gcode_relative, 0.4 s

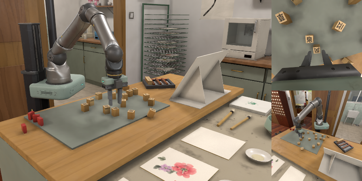R 516 -336 76, 0 0 -100, 72 69 0, 35. Base. Camera 835 -1341 468, -21 93 -30, 98 22 1

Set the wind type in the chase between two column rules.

G91 G1 X-0.6 Y-0.3 Z-19.6 A0.0 B0.0 C0.0 S41.9
